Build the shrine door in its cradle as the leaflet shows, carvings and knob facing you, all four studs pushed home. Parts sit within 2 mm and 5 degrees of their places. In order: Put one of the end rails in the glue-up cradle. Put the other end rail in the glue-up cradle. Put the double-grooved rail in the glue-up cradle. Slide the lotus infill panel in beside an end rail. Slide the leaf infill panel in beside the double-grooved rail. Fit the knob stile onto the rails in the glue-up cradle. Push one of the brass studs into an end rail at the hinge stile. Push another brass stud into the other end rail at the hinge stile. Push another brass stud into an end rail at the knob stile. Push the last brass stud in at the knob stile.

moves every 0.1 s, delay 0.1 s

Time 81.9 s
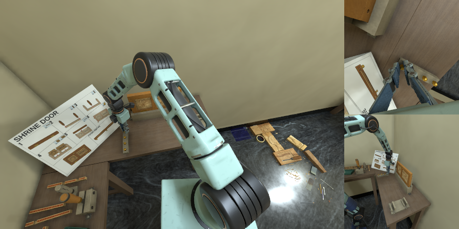C553 R425688359495600493584500446013e485559331

hold
hold
hold
R500490500
R501477500501499499500
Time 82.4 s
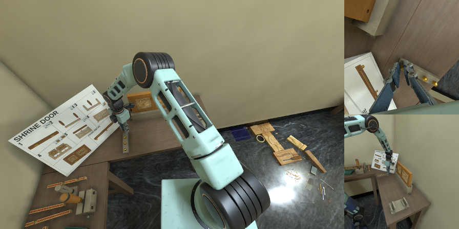C553 R425688359495600493584500446013e485559331

R505463499506495496500
R510455498510491493500
R515452498512490492500
R520454498513490491500
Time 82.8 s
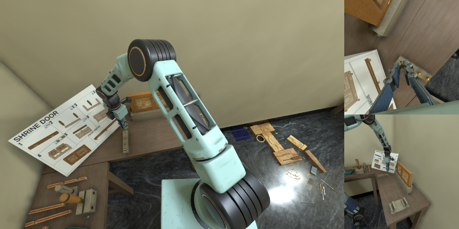C553 R427674359500600501588501452013e485546324

R521458498514490492500
R519462499515490492500
R516468500515491493500
R514473501515491493500
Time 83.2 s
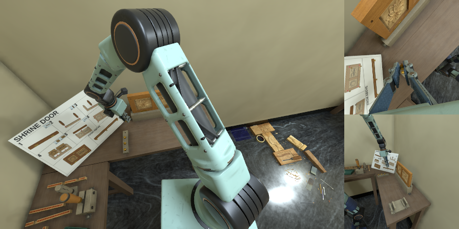C553 R436655358508597523594500466013e487529310

R511477502515491494500
R509481503516491494500
R506487505516491494500
R503492506517491495500
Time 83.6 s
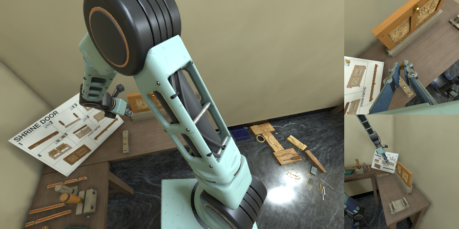C553 R441645359512588545598498478013e486520296

R501498506517491496500
R499502507517491497500
R497508508517491497500e472514481
R496514509517491497500
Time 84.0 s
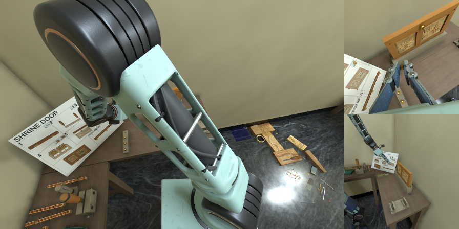C553 R441643362509573567600496491013e479521287

R496519509517492498500
R496524510517492500500
R497529510517492501500
R498534510517492501500
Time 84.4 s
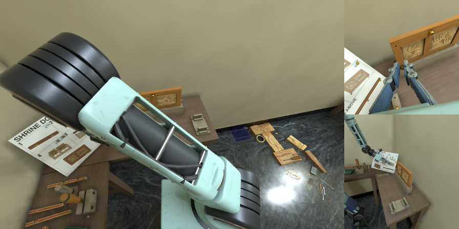C553 R440649366503557582600494501013e464532282

R499538510517492503500
R501540510516492504500
R503538509516493506500
R505535508515495508500
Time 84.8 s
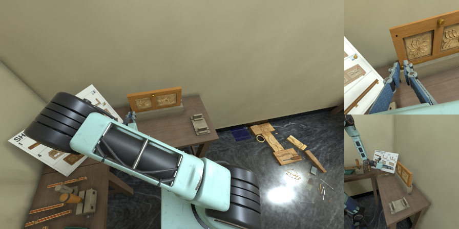C553 R439664370491534594599495512013e450559284

R505526507514496510500
R504516505511498509500
R503507502506499506500
R501502501
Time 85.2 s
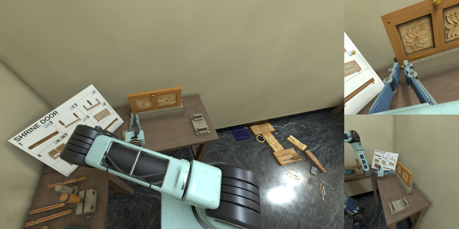C553 R440677374480509598598505519013e445586285

hold
hold
hold
R501500501
R500499503
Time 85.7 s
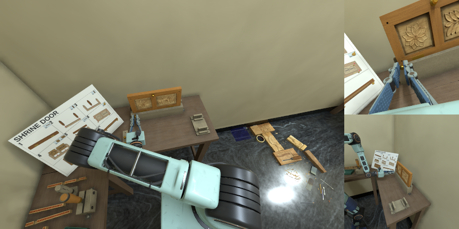C553 R441678374480507598598507520013e445588286

R500498505
R500498505
R499499505
R498501506
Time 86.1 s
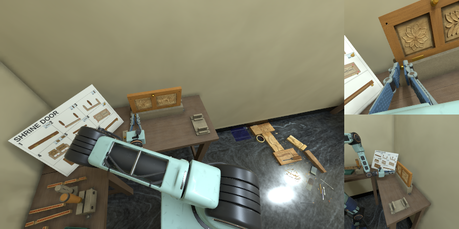C553 R441677376480507598598507519013e445587287

R498501506
R499501506
R499500505
R499500505
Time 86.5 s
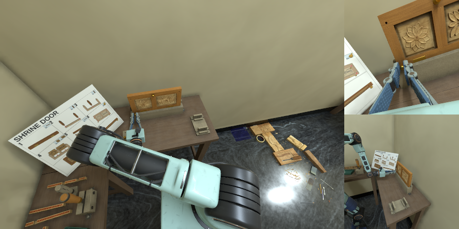C553 R440677378480507598598507519013e445588288

R499500506
R499500506
R499500505
R499500505
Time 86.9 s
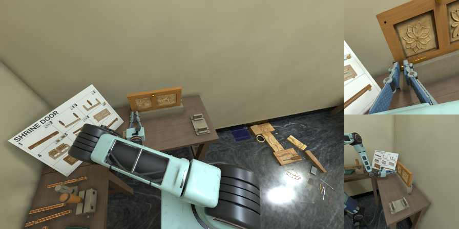C553 R439677381480507598598507520013e446588289

R499500506
R499500506
hold
hold
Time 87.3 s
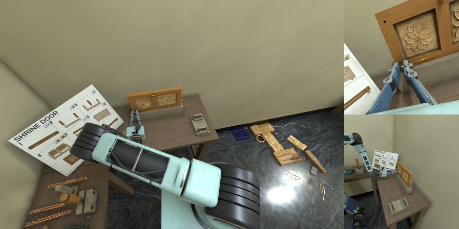C553 R439677383480507598598507520013e446588290

R500501500
hold
hold
hold
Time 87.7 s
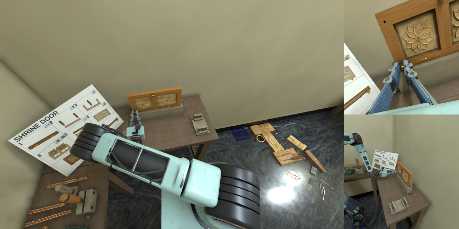C553 R439677382480507598598507520013e446588290

R500500500
hold
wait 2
R500500500500500500513
hold
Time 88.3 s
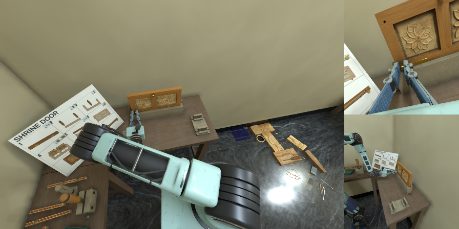C553 R439677382480507598598507520013e446588290

hold
hold
R500500499
R501500493
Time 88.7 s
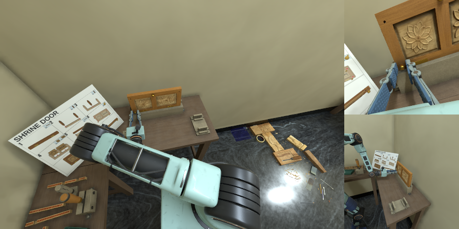C553 R439677382480507598598507520026e446588290

R503500486
R501499484496501497500
R496499487490502493500
R489496489487503490500
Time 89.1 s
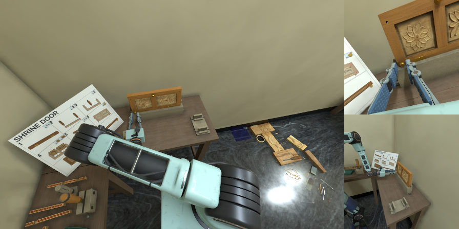C553 R440677377481512597598504519026e445586288

R484493490486503488500
R481491488486503488500
R483490485485503488500
R485491481485504489500
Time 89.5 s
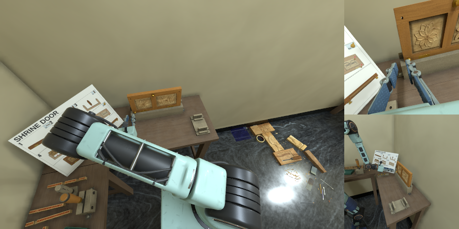C553 R433674372490534593599491514026e447567285

R488492479484504490500
R491495479483504492500
R495497480482504494500
R497500483482503495500
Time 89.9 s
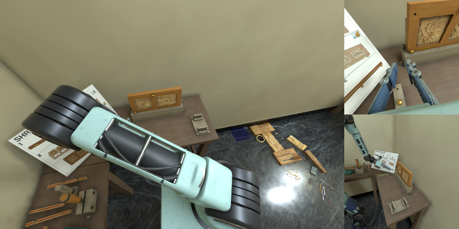C553 R428672363501557582597481512026e453551284

R497501485482503496500
R498503487481503497500
R499504488480503498500
R500505491480502499500
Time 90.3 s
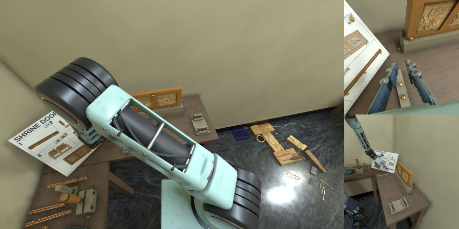C553 R427672356508577563597479514026e460543291

R499506493481502500500
R499506494481502500500
R500507495481501500500
R501507496480501501500
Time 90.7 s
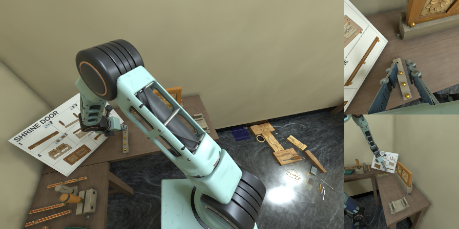C553 R426674352510590542597482516026e470541305

R501507497480501501500
R500507497481500502500
R500508497481500503500
R501507498483500505500
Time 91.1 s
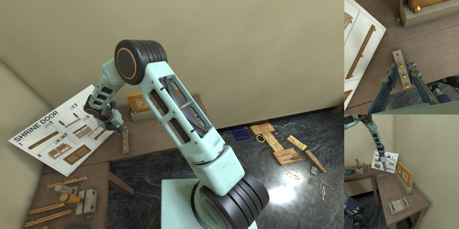C553 R426677350508599511598490520026e480547321

R501506499485500505500
R500504500491500504500
hold
R499500499499500500500
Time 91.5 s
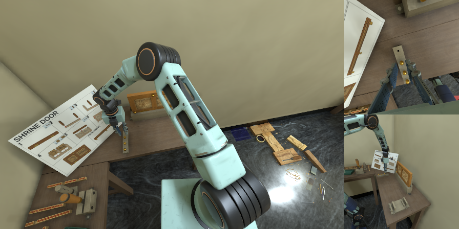C553 R426679350502600493598500520026e489554331

hold
hold
R501508499
R500516498501500499500
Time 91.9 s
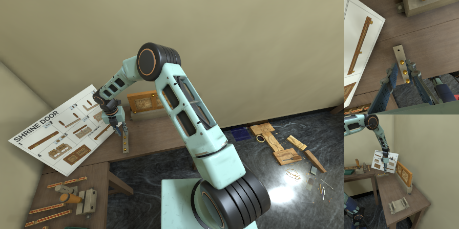C553 R426680350502600492598500520026e489555331

R499520499
R499518500
R501511500
hold
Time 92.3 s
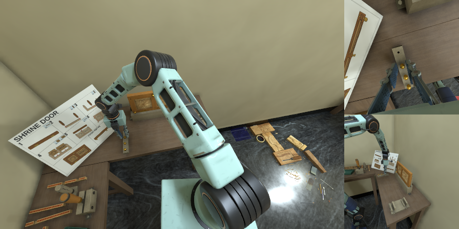C553 R426687349503600493598498520026e486560332

R500500500
hold
R500500500500500500475
hold
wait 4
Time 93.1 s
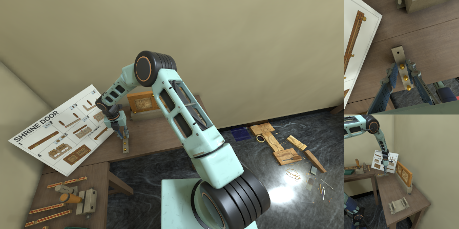C553 R426688349503600493598499520026e486560332

hold
hold
hold
hold
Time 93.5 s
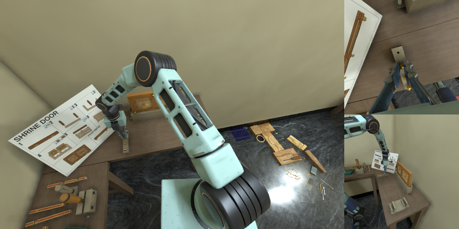C553 R426688349503600493598499520013e486560332

hold
hold
R500491500
R501483500500500501500
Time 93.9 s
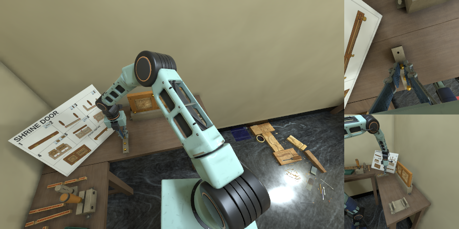C553 R426688349503600493598498520013e486560332

R505483501502499507500
R511489503504497513500
R521491504505496516500
R530492506505497516500
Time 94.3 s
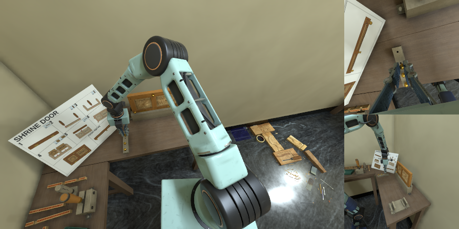C553 R429681350490599498597510523013e493551332

R540492510507498514500
R546492513508500512500
R547492515509501511500
R549492518510502509500
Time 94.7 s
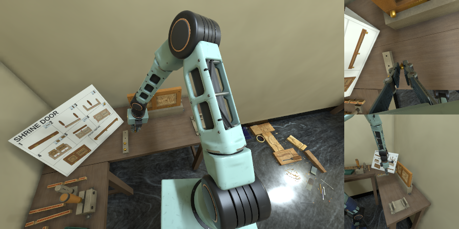C553 R447678355469595509592527527013e510538331

R547493520510503506500
R545494522512504505500e489486484
R544494524514504504500e484492488
R544494526515505503500
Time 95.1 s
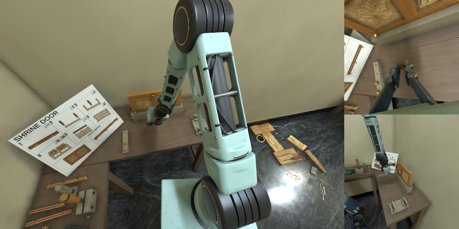C553 R467675363460588526590532528013e512529324

R542495526516506502500
R539497524517506501500
R535499521518506500500
R531501518518506500500
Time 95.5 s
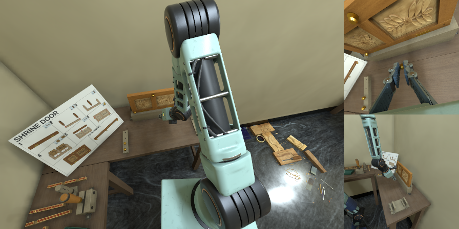C553 R483673373460579546591529528013e507531324

R528502515518506500500
R526503513517505499500
R524504511518505499500e487540520
R522505509518505499500e481547518
